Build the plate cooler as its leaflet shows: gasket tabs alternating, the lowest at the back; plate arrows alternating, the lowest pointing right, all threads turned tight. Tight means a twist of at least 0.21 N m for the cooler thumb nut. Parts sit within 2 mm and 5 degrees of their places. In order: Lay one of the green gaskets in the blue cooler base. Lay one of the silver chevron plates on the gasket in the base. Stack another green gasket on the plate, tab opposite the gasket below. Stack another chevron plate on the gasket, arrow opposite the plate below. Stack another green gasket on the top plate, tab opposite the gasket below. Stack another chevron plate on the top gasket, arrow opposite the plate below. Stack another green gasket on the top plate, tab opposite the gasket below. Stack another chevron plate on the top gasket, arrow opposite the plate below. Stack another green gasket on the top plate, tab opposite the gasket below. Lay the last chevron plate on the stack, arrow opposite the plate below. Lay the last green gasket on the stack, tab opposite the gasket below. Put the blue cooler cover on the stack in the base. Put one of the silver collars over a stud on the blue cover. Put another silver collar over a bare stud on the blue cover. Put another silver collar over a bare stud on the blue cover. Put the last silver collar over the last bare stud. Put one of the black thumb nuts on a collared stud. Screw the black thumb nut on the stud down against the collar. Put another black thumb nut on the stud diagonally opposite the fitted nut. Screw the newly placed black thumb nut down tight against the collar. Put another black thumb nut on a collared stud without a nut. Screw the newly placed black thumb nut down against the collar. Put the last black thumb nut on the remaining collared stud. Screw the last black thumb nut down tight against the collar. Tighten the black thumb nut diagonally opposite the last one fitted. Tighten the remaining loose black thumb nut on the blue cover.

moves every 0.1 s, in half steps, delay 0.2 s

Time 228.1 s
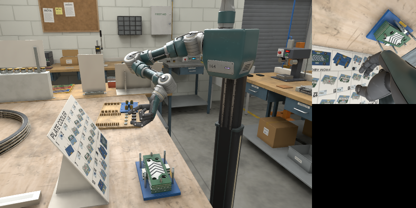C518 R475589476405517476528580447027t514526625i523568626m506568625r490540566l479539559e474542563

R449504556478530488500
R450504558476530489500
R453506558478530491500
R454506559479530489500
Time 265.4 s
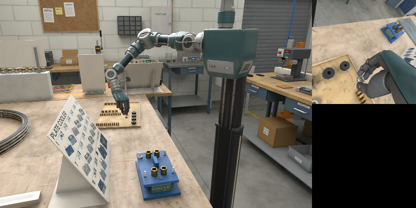C518 R458612553500600501561501421011t515533625i524559626m506559626r490540561l479540556e491512605

R553486401
R553488401500504500500
R554488403500506500500
R554488403499506501500
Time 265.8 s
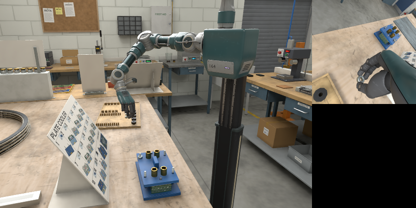C518 R468610533500600501558501419011t515533625i524559626m506559626r490540561l479540556e490516604

R556488401497506500500e488560476
R554490400499506499500e483566461
R553490401500506500500e483570453
R554492403500506500500
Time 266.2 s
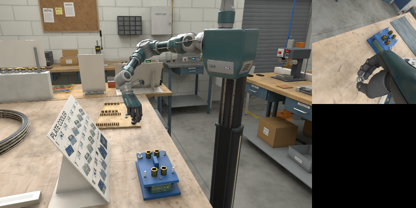C518 R479608512499600501555501417011t515533625i524559626m506559626r490540561l479540556e488528600

R554492403
R554492403500504500500
R556492401500506500500
R556494401500506500500
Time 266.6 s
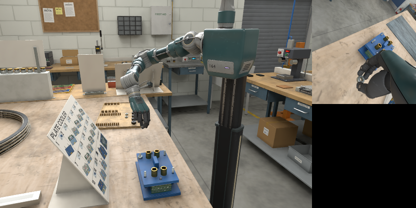C518 R489607492499600501552501415011t515533625i524559626m506559626r490540561l479540556e485544589

R554494403500506500500
R554496403500506500500
R553496404500506500500
R551498408500506500500
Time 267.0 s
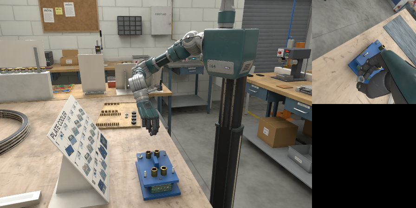C518 R499606471499600502548502413011t515533625i524559626m506559626r490540561l479540556e483558571

R547502418499506501500
R533512444499504501500
R519518474
R507514493
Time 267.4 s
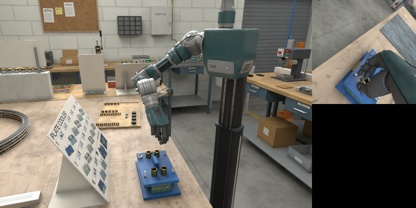C518 R509606452499600502545502410011t515533625i524559626m506559626r490540561l479540556e485566551

hold
hold
hold
R504506499
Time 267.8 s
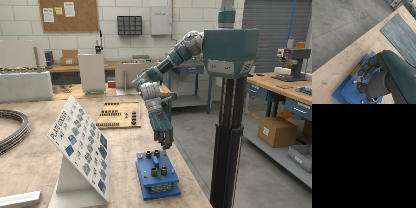C518 R511608448498600502544502410011t515533625i524559626m506559626r490540561l479540556e486568548

R504514499
R503516500
R501512501
R501510501
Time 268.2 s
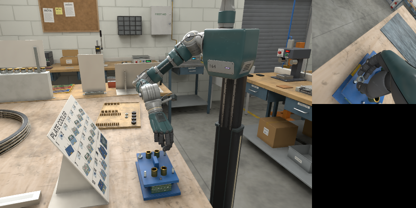C518 R511610448498600501544502410011t515533625i524559626m506559626r490540561l479540556e487569548

R503510500
hold
R503502500
hold
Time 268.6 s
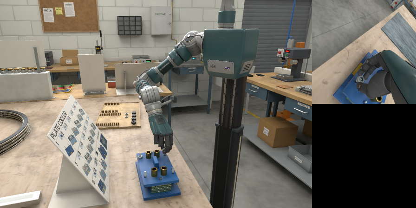C518 R511613448498600502544502410011t515533625i524559626m506559626r490540561l479540556e487569548

hold
R503508500
R501516499
R501520499
R501518499t502505499r500501499l500501499
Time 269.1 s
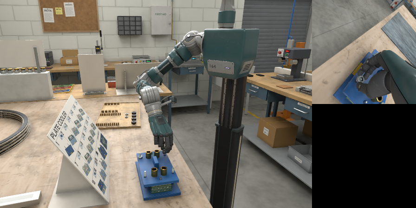C518 R511613448498600501544502410011t515533625i524559626m506559626r490540561l479540556e488570548

R503512500
hold
hold
Rt500503499i500498499m500499499
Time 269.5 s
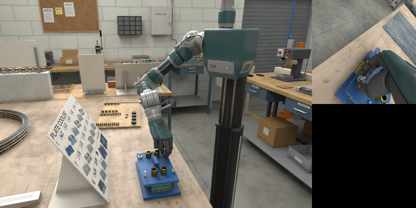C518 R511617448499600501544502410011t515533625i524559626m506559626r490541561l478540555e488571548

Rt499500500i500499500m500499500
Rt500499500i500501500m500501500
Rt500498500i500502500m500502500
Rt500498500i500503500m500503500
Rt500497500i500504500m500503500
Rt500493500i500508500m500506500r500500502l500500502
Rt500493500i499508500
Rt500494500
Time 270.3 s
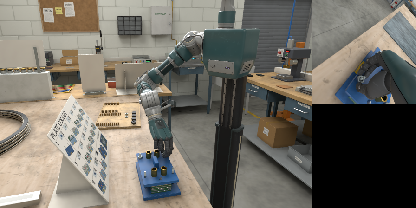C518 R511617448498600501544502410017t515530625i524563626m506563626r490541560l478541555e488571548

Rt500496499i499503499r500500502l500500502
R501480501500502500500
R500444506t500499500i500499500r500500502
R492428527500510500500t500502501m500501500r500500502l500499501
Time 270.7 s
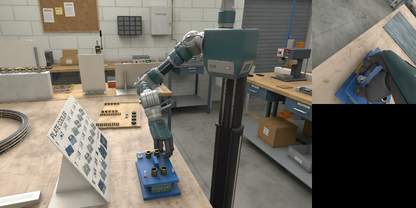C518 R511617448499600502544502410030t515524624i523570625m506567626r490541563l478541557e488571548

R480442555500522500500
R471466580500532500500r500499501
R464478594500536500500t500501500i500499500r500499501l501499501
R463484598500536500500
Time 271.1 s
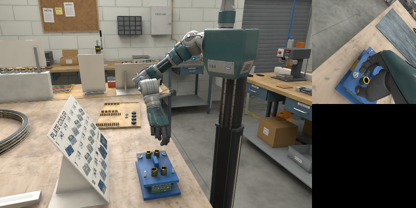C518 R508605456499600501534502406028t515525625i523569625m506568626r490541565l478540559e485566554

R461488596500536500500
R461490596500534500500
R461494599501534499500
R460498601500534500500
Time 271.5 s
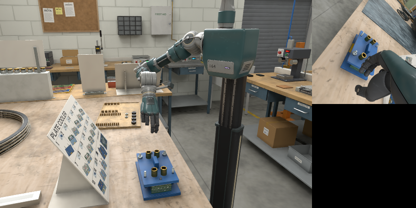C518 R499602476499600501508501400027t515525625i523568625m506568626r490540566l479539560e486558577

R461500599500534500500
R460502598501532501500
R460504598501532501500
R461506596500532500500
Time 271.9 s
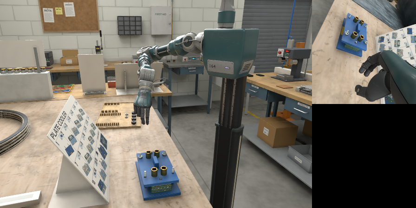C518 R489601499499600501481501402027t515525625i523568625m506568626r490540566l479539560e489530601

R464508596500530497500e518366513
R463512598500532497500
R460514601500532500500
R463516601500532500500
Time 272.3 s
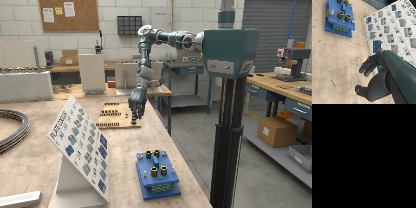C518 R482602517500600501462501407027t515525625i523568625m506568626r490540566l479539560e491507605

R461518599500534500500
R461520599501534499500
R460522598501534499500
R461524596500534500500
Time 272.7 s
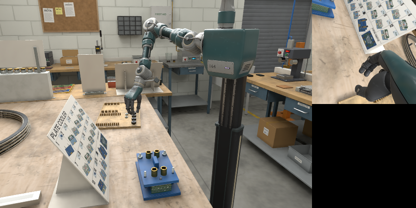C518 R473606538500600500441500419027t515525625i523568625m506568626r490540566l479539560e499497610

R460528595501534501500
R463530595501534501500
R462532594500534500500
R462534594500536500500
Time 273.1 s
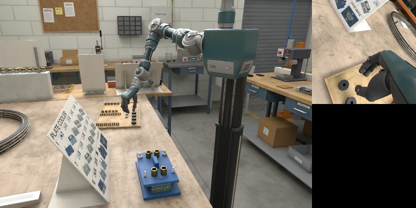C518 R464612561500600500421500438027t515525625i523568625m506568626r490540566l479539560e509498618

R462538591500538500500
R469530570501530501500
R485516533
hold
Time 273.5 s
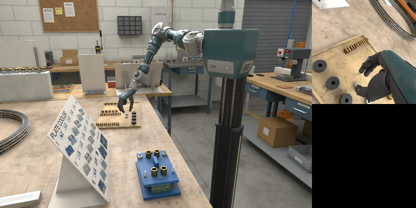C518 R457619578500600499409500458027t515525625i523568625m506568626r490540566l479539560e513503621

R503498497501500499500
hold
hold
hold
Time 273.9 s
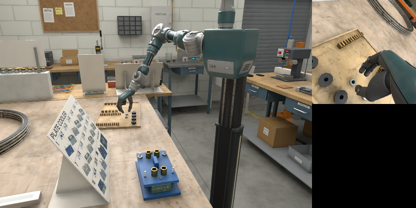C518 R456620580500600500408500461027t515525625i523568625m506568626r490540566l479539560e514504621

hold
hold
R500498494
hold
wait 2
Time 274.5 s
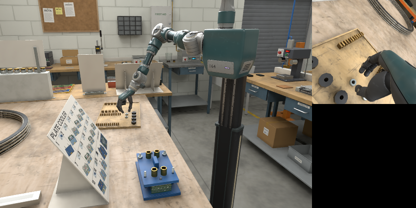C518 R456620580500600500408500461027t515525625i523568625m506568626r490540566l479539560e513504621

R501510499
R504524499
R504530499
R504528499
R503526497
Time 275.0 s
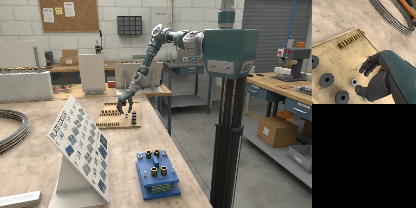C518 R456622580500600500408500461027t515525625i523568625m506568626r490540566l479539560e512506621

R501522499
R501512499
hold
hold
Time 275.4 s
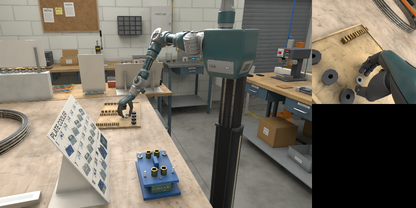C518 R456628580500600500408500461027t515525625i523568625m506568626r490540566l479539560e511511621

Rt500504500i500497500m500497500
Rt500506500i500495500m500494500
Rt500506500i500495500
Rt500506500i500495500m500494500
Rt500506500i500495500m500494500
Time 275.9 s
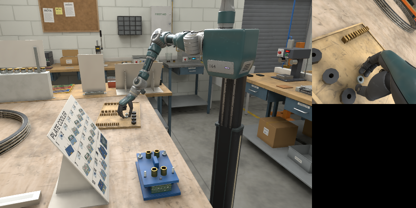C518 R456628580500600500408500461022t515528625i523565626m506565626r490540566l479539560e511512621

Rt500506500i500494500m500494500
Rt500501499i500500499m500494499
Rt500505499i500497499m500499499
Rt500509498i499496499m500498499r500501498l500500498
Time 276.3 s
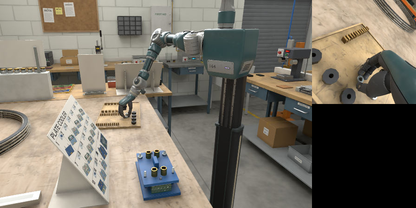C518 R456628579500600500408500461012t515533626i524561626m506558626r490540566l479539560e511512621

Rt500509498m500499499r500500497
Rm500498499l500500497
R501490499t501507498r500500497
R501476499
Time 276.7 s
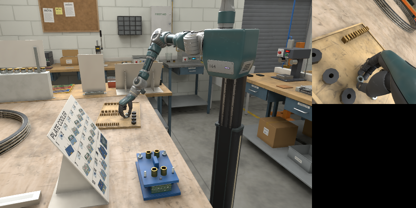C518 R456628580500600500408500461011t515533625i524561626m506558626r490540564l479539558e511512621

R503450497l500501498
R503434497
R503450497i500495498r499501499
hold
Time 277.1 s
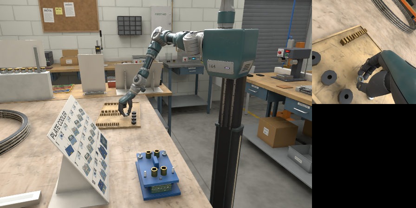C518 R456624580500600500408500461011t515534625i524561626m506558626r490540562l479539556e513508621

R499496499
R499500499
hold
hold
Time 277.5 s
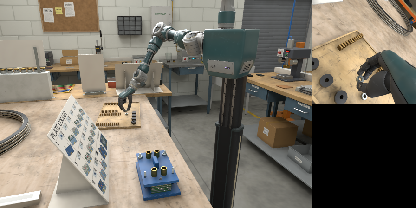C518 R456617580500600500408500461011t515533625i525561626m506558626r490541561l478540555e514502621

hold
R503498500
R503500500
hold
Rt502507498m500497499
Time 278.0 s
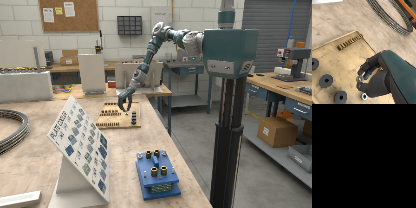C518 R456617580500600500408500461011t515533625i525561626m506558626r490541561l478540555e514502621

R501498499
hold
R506486478500496500500
R516466441500486500500
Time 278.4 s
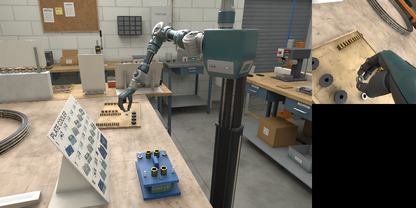C518 R456617580500600500408500461011t515533625i525561626m507558626r490541561l478540555e514502621

R523452410501478501500
R525448398501476501500
R525454395499476501500
R525460398499476501500
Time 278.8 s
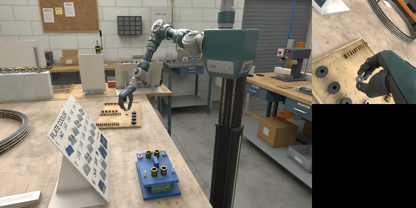C518 R459612570500600500412500453011t515533625i525561626m507558626r490541561l478540555e512498619

R525464398500478500500
R526468393500478500500
R526472390499478501500
R526474390499478501500
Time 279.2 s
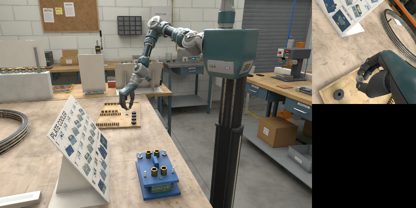C518 R463603549499600501421500439011t515533625i525561626m507558626r490541561l478540555e505494614

R526476393500478500500
R526480393500478500500
R526484390499478501500
R526486390499478501500
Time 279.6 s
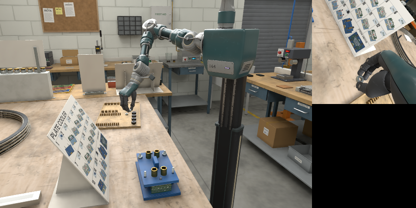C518 R468598526499600501431500427011t515533625i525561626m507558626r490541561l478540555e497500609

R526490390499478501500
R526492390499480501500
R526494390499480501500
R526496390500478503500
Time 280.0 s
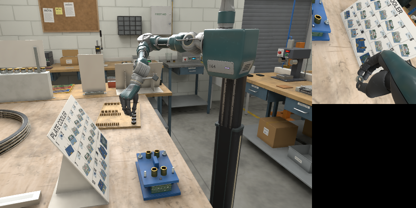C518 R473596504499600500444499417011t515533625i525561626m507558626r490541561l478540555e489521602

R528500392500478503500
R529502391499478501500
R528504392499478501500
R528506392500478500500
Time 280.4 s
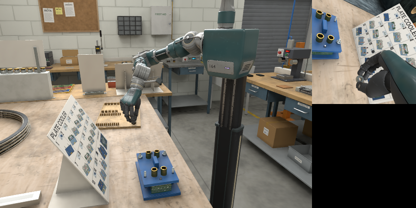C518 R478595481498600500458499409011t515533625i525561626m507558626r490541561l478540555e483546585

R528508392501478501500
R528510392500478503500
R528512392499478501500
R526514393499478501500
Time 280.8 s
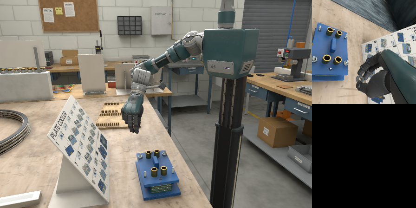C518 R483597458498600500473500404011t515533625i525561626m507558626r490541561l478540555e481558563

R527514395499476501500
R529518393499476501500
R526520396499476501500
R526522402499476501500
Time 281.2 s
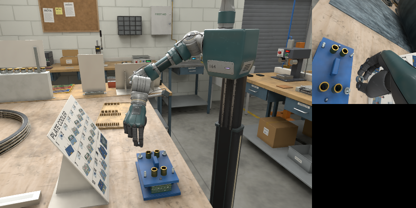C518 R488600436497600500489500401011t515533625i525561626m507558626r490541561l478540555e483563541

R519524424499482501500
R513526458499490501500
R505520485
hold
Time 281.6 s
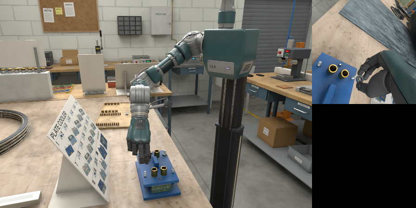C518 R492605416497600500506500400011t515533625i525561626m507558626r490541561l478540555e487563521

R503502500
hold
hold
R503506500
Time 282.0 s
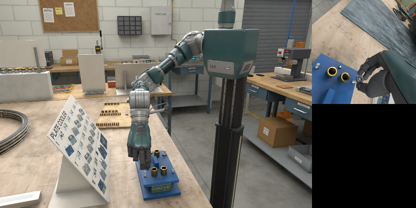C518 R492608414497600499507500400011t515533625i525561626m507558626r490541561l478540555e488564520

R503514500
R501516501
R501512501
R501510501
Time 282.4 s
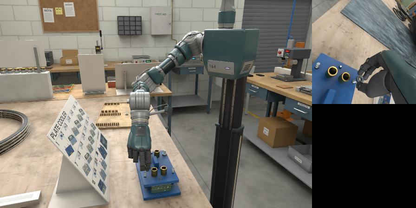C518 R492609414497600499507500400011t515533625i525561626m507558626r490541561l478540555e489564520

R503510500
hold
hold
hold
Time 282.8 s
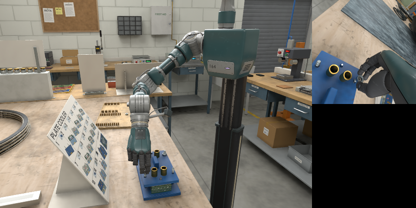C518 R492612414497600499507500400011t515533625i525561626m507558626r490541561l478540555e489565520

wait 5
R501506501
R503516503
R503522503
R503518500
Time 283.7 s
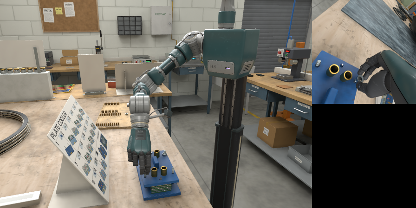C518 R492612414496600499507499400011t515533625i525561626m507558626r490541561l478540555e490565520

R503510500
hold
hold
hold
